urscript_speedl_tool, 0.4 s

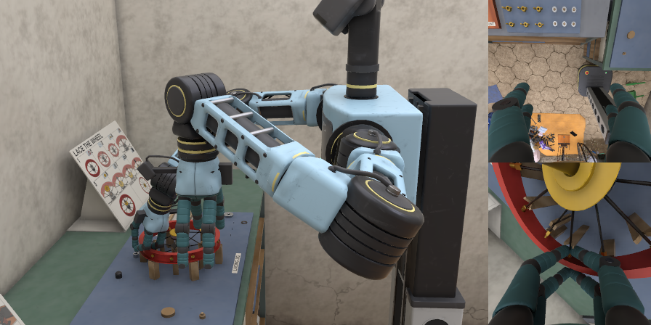R -273 596 1208, -40 88 25, 51 44 -74, 0, tips 19 -7 130, 19 8 131, -19 5 130, -19 -5 130. L -71 349 726, 0 100 0, 8 0 100, 112, tips 19 66 131, 19 -66 131, -19 -66 131, -19 66 131. Base. Camera 683, -1 30 95, 100 2 0

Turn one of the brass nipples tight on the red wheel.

speedl(in_tool([0.000, 0.009, 0.001, 0.59, 0.06, -0.35]), a=5) # right
rq_move(255) # right
set_thumb([0.000, 0.000, 0.000]) # right
set_index([0.000, 0.000, -0.003]) # right
set_middle([0.000, 0.000, 0.000]) # right
set_ring([0.000, 0.000, 0.000]) # right
speedl(in_tool([0.000, -0.001, 0.000, 0.00, 0.00, 0.00]), a=5) # left
rq_move(0) # left
set_thumb([0.000, 0.000, 0.000]) # left
set_index([0.000, 0.000, 0.000]) # left
set_middle([0.000, 0.000, 0.000]) # left
set_ring([0.000, 0.000, 0.000]) # left
set_base([0.000, 0.000, 0.000])
